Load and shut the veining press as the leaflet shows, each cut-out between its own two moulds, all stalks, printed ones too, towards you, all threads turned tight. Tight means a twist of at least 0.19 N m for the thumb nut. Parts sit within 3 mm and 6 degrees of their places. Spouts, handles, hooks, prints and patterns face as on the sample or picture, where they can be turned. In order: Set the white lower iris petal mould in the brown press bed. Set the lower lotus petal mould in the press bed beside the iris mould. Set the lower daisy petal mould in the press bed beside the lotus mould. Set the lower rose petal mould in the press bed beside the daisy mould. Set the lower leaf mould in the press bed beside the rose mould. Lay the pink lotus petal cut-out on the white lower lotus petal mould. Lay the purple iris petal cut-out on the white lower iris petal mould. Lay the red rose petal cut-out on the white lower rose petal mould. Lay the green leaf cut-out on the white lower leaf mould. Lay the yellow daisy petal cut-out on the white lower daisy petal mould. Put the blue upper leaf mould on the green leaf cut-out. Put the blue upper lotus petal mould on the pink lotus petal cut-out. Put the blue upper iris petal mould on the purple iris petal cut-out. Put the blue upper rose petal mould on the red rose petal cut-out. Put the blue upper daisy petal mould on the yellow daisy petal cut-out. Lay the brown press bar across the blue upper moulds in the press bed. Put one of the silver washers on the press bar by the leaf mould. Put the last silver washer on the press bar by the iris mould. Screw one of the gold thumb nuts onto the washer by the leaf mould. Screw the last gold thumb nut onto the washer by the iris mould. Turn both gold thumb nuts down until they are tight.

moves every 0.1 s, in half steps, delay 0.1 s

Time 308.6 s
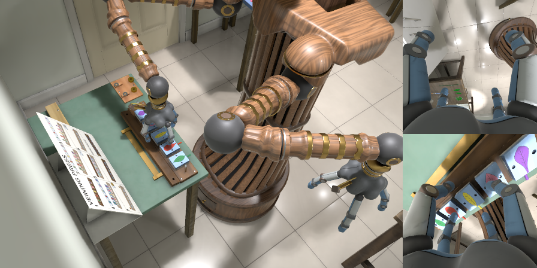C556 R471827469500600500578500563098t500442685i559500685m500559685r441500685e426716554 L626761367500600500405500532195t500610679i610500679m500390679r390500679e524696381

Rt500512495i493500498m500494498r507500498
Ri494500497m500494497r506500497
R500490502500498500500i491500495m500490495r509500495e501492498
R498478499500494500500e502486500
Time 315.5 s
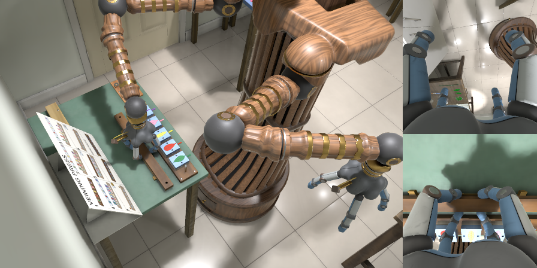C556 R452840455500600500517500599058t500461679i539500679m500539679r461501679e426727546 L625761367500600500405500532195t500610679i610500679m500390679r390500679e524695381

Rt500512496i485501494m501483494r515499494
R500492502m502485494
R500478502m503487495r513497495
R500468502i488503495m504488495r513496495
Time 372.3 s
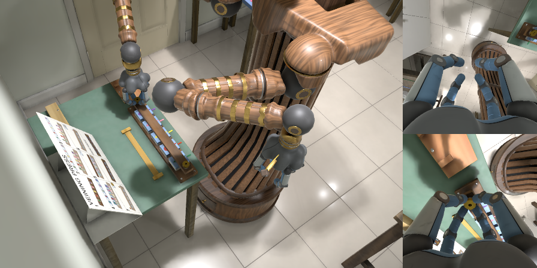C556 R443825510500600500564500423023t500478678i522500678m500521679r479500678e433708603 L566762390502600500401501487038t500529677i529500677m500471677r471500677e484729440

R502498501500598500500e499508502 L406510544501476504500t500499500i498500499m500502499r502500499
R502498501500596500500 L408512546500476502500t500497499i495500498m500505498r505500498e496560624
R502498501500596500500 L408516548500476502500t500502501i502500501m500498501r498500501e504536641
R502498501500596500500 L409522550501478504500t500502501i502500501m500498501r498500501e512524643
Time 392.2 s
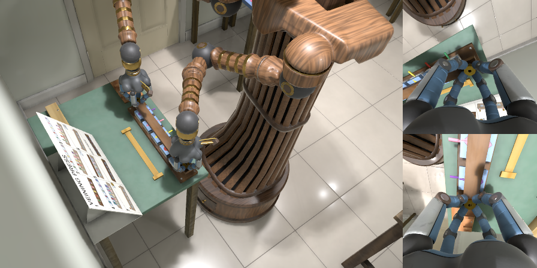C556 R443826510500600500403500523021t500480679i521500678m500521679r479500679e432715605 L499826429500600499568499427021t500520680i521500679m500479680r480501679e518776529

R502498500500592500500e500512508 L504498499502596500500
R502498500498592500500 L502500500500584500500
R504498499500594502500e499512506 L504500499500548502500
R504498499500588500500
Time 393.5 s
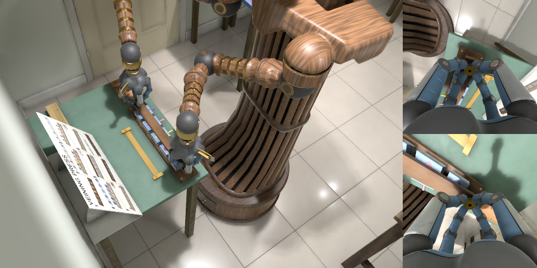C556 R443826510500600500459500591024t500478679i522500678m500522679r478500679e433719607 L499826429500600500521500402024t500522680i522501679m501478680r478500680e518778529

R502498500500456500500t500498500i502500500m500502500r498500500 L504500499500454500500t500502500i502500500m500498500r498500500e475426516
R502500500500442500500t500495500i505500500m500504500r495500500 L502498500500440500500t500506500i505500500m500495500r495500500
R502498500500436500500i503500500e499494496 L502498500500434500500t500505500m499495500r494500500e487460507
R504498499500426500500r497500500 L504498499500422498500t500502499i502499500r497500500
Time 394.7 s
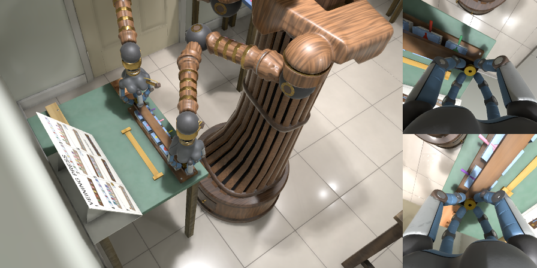C556 R443826510501600500416500445035t500473679i526501678m500527680r473500679e432712604 L499826429500600500591500543034t500527679i527500679m500473679r472500679e509749532

R502498500500408502500e499490494 L502498500500402500500e491466498
R502498500500408502500 L502500500500402500500
R504498499500406500500e499492496 L502500500500402500500
R504498499500406500500 L504498499500402500500
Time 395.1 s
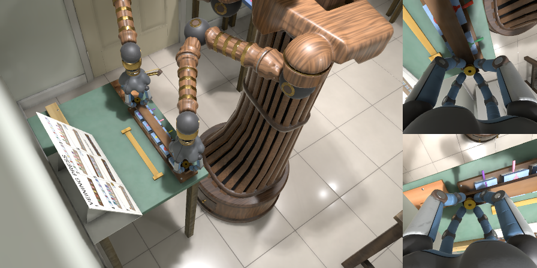C556 R443826510500600500471500404035t500473679i526501678m500527680r473500679e432710603 L499826429500600500538500592034t500527679i527500679m500473679r472500679e508742531

R502498500500408500500e501494494 L502498500500402500500e493466496
R502498500500408500500 L504500499500402500500
R502498500500408500500e500494492 L502498500500402500500
R504498499500406502500 L502498500500402500500
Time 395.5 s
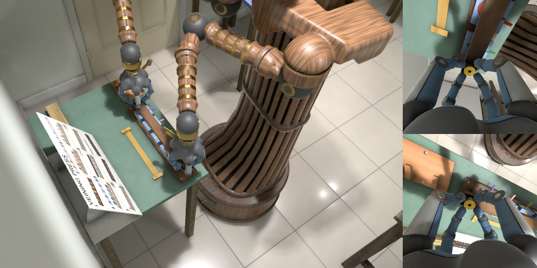C556 R443826510501600500540500409035t500473679i526501678m500527680r473500679e433708602 L500826429500600501465500594034t500527679i527500679m500473679r472500679e506735530

R504498499500406502500e499494494 L502498500500404500500e495472495
R504498499500408500500 L504500499500404500500
R502498500500408500500e501494494 L502498500500402500500
R502498500500408500500 L502498500498404500500e499476494
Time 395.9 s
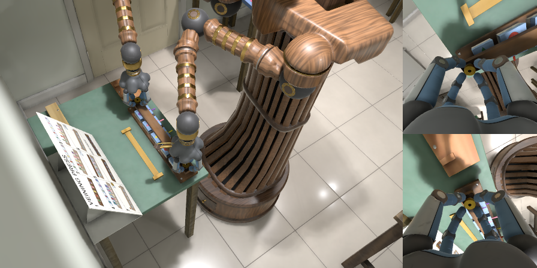C556 R443826510500600500590500457035t500473679i526501678m500527680r473500679e433707601 L499826429500600501411500546034t500527679i527500679m500473679r472500679e505729529

R502498500500410500500 L502498500498406500500
R502498500500412500500e499494496 L504500499500406500500
R502498500500412502500 L502498500500406500500
R504498499500410502500 L502500500500406500500e496476493
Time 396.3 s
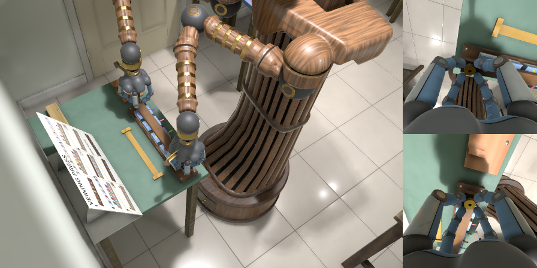C556 R443826510500600500597500523035t500473679i526501678m500527680r473500679e433705600 L499826429500600500403500476034t500527679i527500679m500473679r472500679e505724528

R504500499500410500500 L504500499500408500500
R502498500500412500500e500496500 L502498500500408500500
R502498500500412500500 L502498500500406500500
R502498500500412500500e500498500 L502498500500408500500
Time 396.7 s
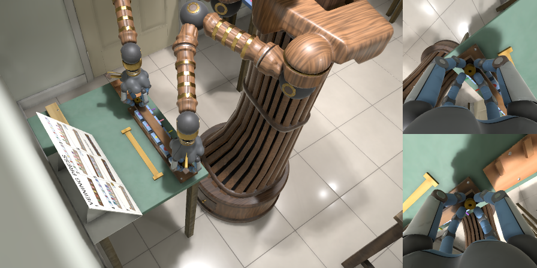C556 R443826510500600500561500579035t500473679i526501678m500527680r473500679e433704600 L499826429500600500442500419034t500527679i527500679m500473679r472500679e504719526

R502498500500410500500e500496502 L504500499500438500500
R502498500500408500500
R504498499500432500500e500498500
R502498500500470500500 L502498500500500500500
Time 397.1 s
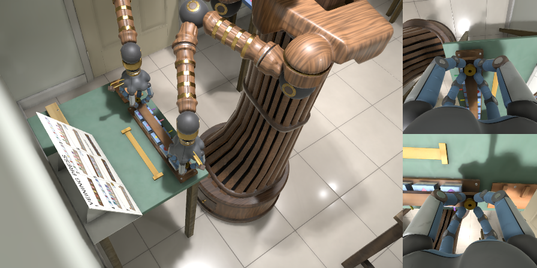C556 R443826510500600500499500600035t500473679i526501678m500527680r473500679e433703599 L499826429500600500475500403034t500527679i527500679m500473679r472500679e504718526

hold
hold
Rt500502500m500498500r501500500 Lt500499500i499500500m500502500r502500500
R504498499500502500500t500506500i496499501m500494500r506500500 L502500500500504500500t500495500i495500500m500506500r506500500
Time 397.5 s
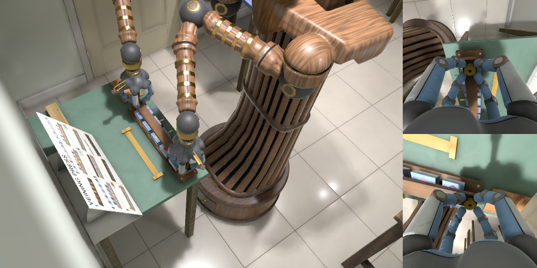C556 R443826510500600500492500600034t500473679i526501678m500527680r473500679e433703599 L499826429500600500475500403034t500527679i527500679m500473679r473500679e504718526

R504498499500506500500 L502500500500508500500t500495500i495500500
R504498499500518500500t500506499i495500500m500493499r506500499 L504500499500516500500t500494500i494500500m500507500r507500500
R502498500500530500500t500501499i494500499m500498498 L504498499500530500500t500499499i499500499m500502499r507500499e500502500
R502498500500554500500t500505498i494500497m500492496r506500497e499504502 L502498500500556500500t500496498i494501497m500507497r507500497
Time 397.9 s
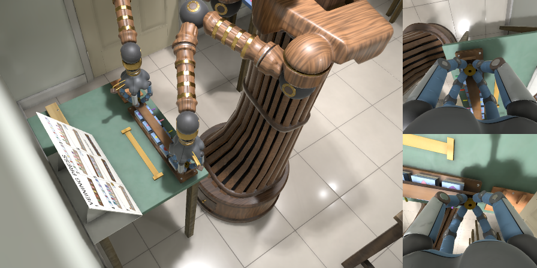C556 R443826510500600500505500600026t500478680i523500680m500523680r477500680e433703600 L499826429500600500463500407025t500523680i523499680m500478680r478501681e504718526

R502498500500578502500t500510495i486500493m500484492r514500493 L502500500500580500500t500491495i486501493m500515492r514499492
R504500499500588502500t500516492i479501488m500477488r522500488e498504499 L504500499500592502500t500486492i479501488m500522487r521498486
R504498499500588500500t500516491i478501487m499476487r523500487 L504498499500594502500t500486492i478501487m501523486r522498486
R502498500500590500500 L504498499500594500500i479501488m501522487
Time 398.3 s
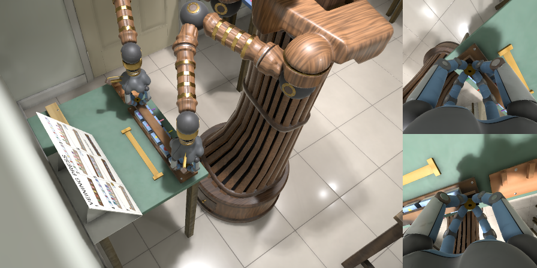C556 R443826510500600500562500578023t500479679i522499679m500522679r479500679e433704600 L499826429500600500414500449021t500521678i521499678m499480679r480501679e505723527

R502498500500590500500e499508502 L502498500500594500500r521497487e501522506
R504498499500588500500 L502498500500594500500m502521487
R504498499500588500500e499508502 L502498500500594502500i479502488
R504496499500590500500 L502498500500594502500
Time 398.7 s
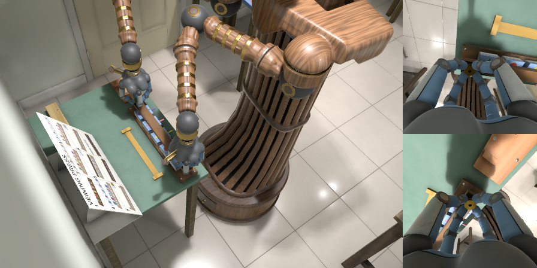C556 R443826510500600500598500522023t500479679i521500679m500522679r479499679e433706601 L499826429500600500402500518021t500520678i521499678m500480679r480501679e505728529

R504498499500590502500e498508500 L502498500500594500500e500522502
R504498499500592502500 L502498500500596500500
R504498499500594500500e499510502 L502498500502598500500
R504498499500594498500 L502496500500598500500
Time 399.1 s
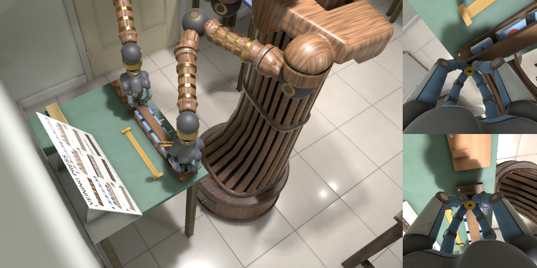C556 R443826510500600500589500454023t500479679i521500679m499521679r479499679e433707602 L499826429500600500438500579021t500520678i521499678m500480679r480501679e506734530

R504498499500592500500e498508500 L502498500500598500500e502526501
R504496499500592500500 L502498500500598500500
R503496497500594500500i479499488m502477487r522503487e499510502 L502498500502598500500
R502496500500594500500e500508500 L502496500502598500500i480503488m503522487r521496487
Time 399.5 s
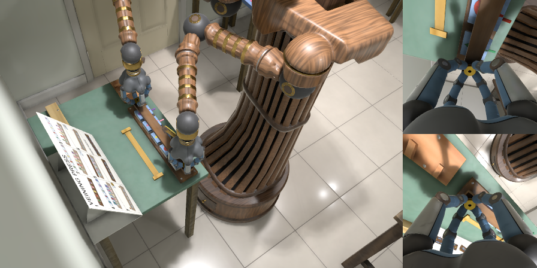C556 R443826510500600500537500407022t500479679i521500678m499521679r479498679e432709603 L499826429500600500508500600021t500520678i520499678m500480679r480501679e508740531

R502498500500592500500 L502498500500598500500
R504496499500592500500e499510504 L502498500500598500500e505526503
R504496499500594500500 L502496500500598500500
R503498497500594500500e499510502 L502498500502598500500
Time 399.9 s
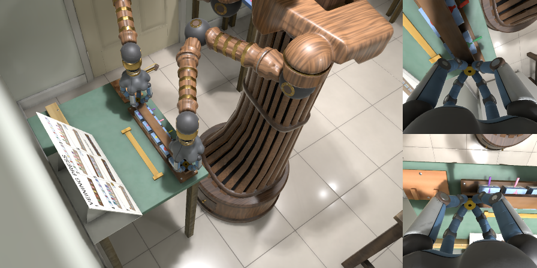C556 R443826510500600500468500405022t500479679i521500678m499521679r479499679e432711603 L499826429500600500573500568021t500520678i521500678m500480678r480500678e509747532

R502496500500592500500 L502498500500598500500
R502496500500592500500e499510506 L502496500500598500500
R502498500500594500500e499510506 L502496501500598500500
R502498500500594500500i479498488m502477487r522503487 L502498501502598500500
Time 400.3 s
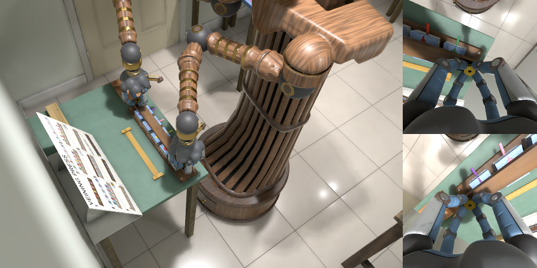C556 R443826510500600500414500448022t500479679i521500679m499521679r479499679e432713604 L499826429501600499600499500021t500520678i521500678m500480678r480500678e511755532

R504496499500592500500e501512506 L502498501502598500500e507536496
R504498499498592500500 L502496500500598500500
R504498499498594500500e501512504 L504496501500598502500
R502496500500594500500 L504498501500598502500
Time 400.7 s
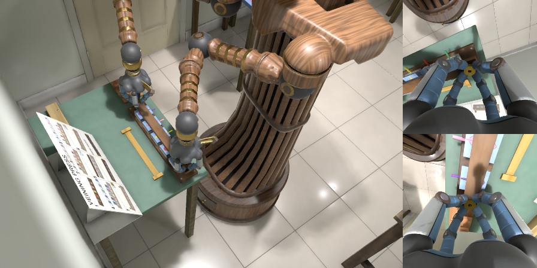C556 R443826510500600499401500516023t500479679i521498679m501521679r479500679e433715606 L499826429500600500574500432021t500520678i521500678m500480678r480500678e513764532

R501498498500594500500e499512502 L502498500500598500500e511538493
R501498498500594500500i479502488m498477487 L504496501500594500500
R502496500500592500500i479505488m496477487r522497488e500514502 L504496501500564500500
R502496500500592500500i479507488m493478487r521494488 L504496499500526500500
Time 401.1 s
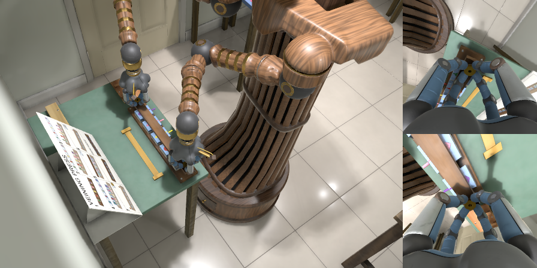C556 R443826510500600500435500576021t500480678i521495678m505521679r480505678e432718606 L499826429500600499519499402021t500520678i521500678m500480678r480500678e516772530

R502496500500568500500i479508488m492478487r521493488
R502496500500532500500
Ri479509488m492478487r521493488
hold
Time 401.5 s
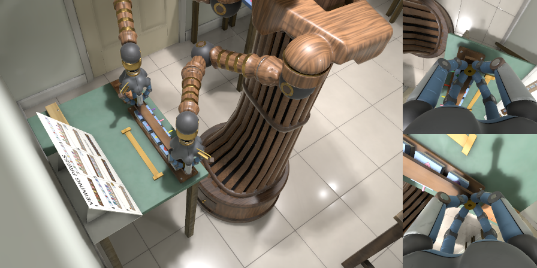C556 R443826510501600500462500593021t500480678i521496678m504521679r480504678e433720607 L499826429500600499516499401021t500520678i521500678m500480678r480500678e516772530

Ri480510488m491478487r521492488
hold
Rm491478487r521491487
hold
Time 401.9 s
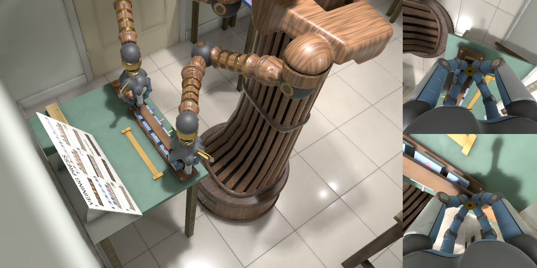C556 R443826510500600500462500592021t500480678i520499678m502521679r479502679e433720607 L499826429500600500517499401021t500520678i521500678m500480678r480500678e516772530

hold
R504494499500498502500t500510495i486504493m496484492r516496492 L504496499500498500500t500491496i486501493m502516492r515497492
R504494499500494502500t500503499i496501498m499495498r505499498 L504496499500494500500t500497499i496500498m501505498r505499498
R504496499500484500500t500499500i501499500m501500500r500501500e500494498 L504496499500484502500t500501500i501500500m500499500r499500500
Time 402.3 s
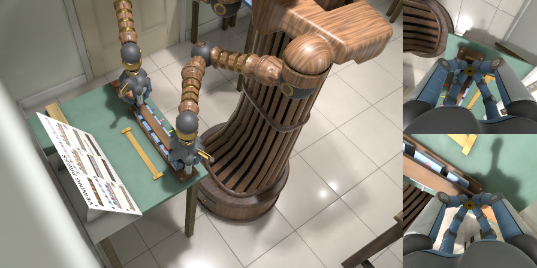C556 R443826510500600500460500592023t500479679i521500678m501521680r478501679e432720607 L499826429500600499519499402022t500521678i521500678m500479679r479500679e516772530

R504496499500470500500i501499500m501501500r499501500 L504498499500470502500i501500500
R504496499500444500500t500499499i501499499m500501499r499501499e500492498 L502498500500442500500t500502499i501500499m500499499r499500499e491468504
R504498499500418500500t500498499i502499499m500501499r498501499 L502498500500416500500t500502499i502500499m500498499r498501499
R502498500500406500500t500496499i504500499m500504498r496500499e500488498 L502500500500406500500t500505499i505499499m499495499r495501499
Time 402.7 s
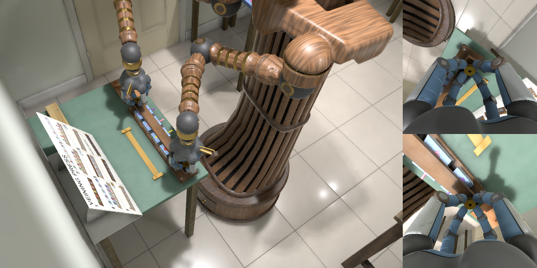C556 R443826510500600500427500568027t500477679i523499678m501524679r476502679e432717606 L499826429500600500557500418027t500524678i524500678m501477679r477500679e514766531

R502500500500404500500t500496500m500504499r496499500 L504500499500404500500t500505500i505500500m499494500r494500500
R502498500500404500500i503501501m499503500e501488496 L502498500500404500500t500503501i504500501m499496500e486456503
R502498500500404500500 L502498500500404500500t500501501m500498501r498500501
R502498500500404500500r500499500e500488498 L502498500500404500500
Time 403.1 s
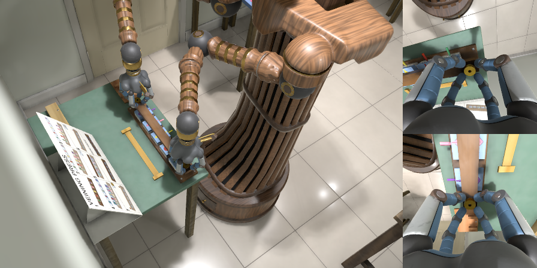C556 R443826510500600500400500502035t500473678i527500679m500527679r473501679e433715605 L499826429500600500597500477037t500528678i528500678m500472678r471500679e511757532

R504498499500404500500r500499500 L502498500500406500500
R504498499500406500500e499490496 L502498500500406500500
R504498499500406500500 L504500499500404500500
R501498498500404500500e500490492 L502498500500404500500e491464498
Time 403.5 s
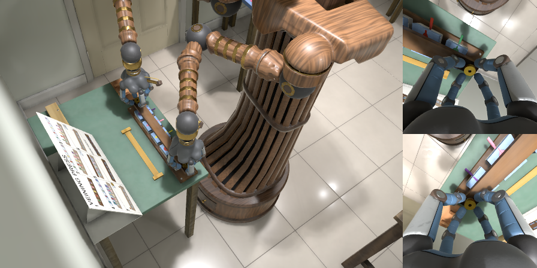C556 R443826510501600500424500435035t500473679i528500679m500527679r473500679e432712604 L499826429500600500588500547037t500528679i529500679m500471679r471500679e510750532

R502498500500404500500 L504498499500404500500
R502496500500404502500 L502498500500404500500e491466496
R502498500500404502500 L502500500500404500500
R502498500500404500500e500492490 L502500500500406500500e491470496
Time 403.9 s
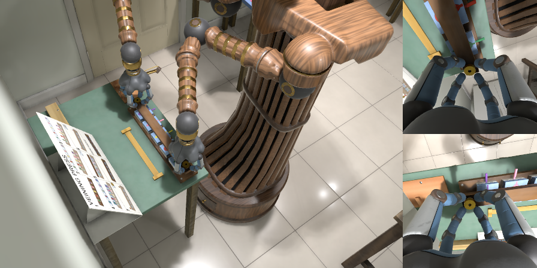C556 R443826510500600500487500401035t500473679i528500679m500527679r473500679e432711603 L499826429501600500534499594037t500528679i529500679m500471679r471500679e508742531

R502498500500406500500 L502498500500406500500
R502498500500406500500e499492496 L504498499500404500500e493468497
R504498499500404500500 L504498499498404500500
R504498499500404502500e500492490 L502498500498404500500
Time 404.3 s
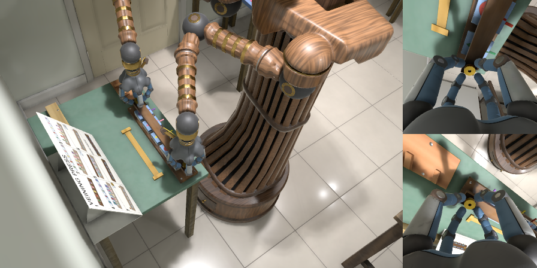C556 R443826510501600500556500417035t500473679i528500679m500527679r473500679e433708602 L499826429500600500464500593037t500528679i529500679m500471679r471500679e506735530

R504498499500404502500 L502500501500404502500
R502496500500404500500e501494494 L504500499500404502500e494470491
R502498500500406500500 L504498499500406500500
R502498500500410502500e499496496 L502498500500406500500
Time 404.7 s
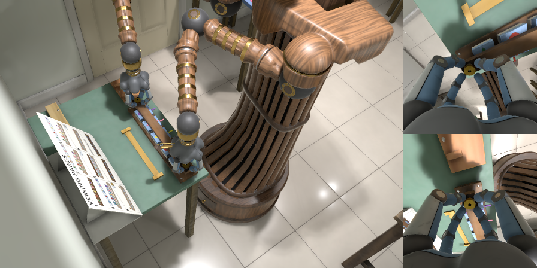C556 R443826510500600500597500475035t500473679i528500679m500527679r473500679e433707601 L499826429500600500411500545037t500528679i529500679m500471679r471500679e505729529

R504498499500440500500 L502498500500404500500
R504498499500478500500 L502498500500406500500
L502500500500438500500
L502500500500476500500
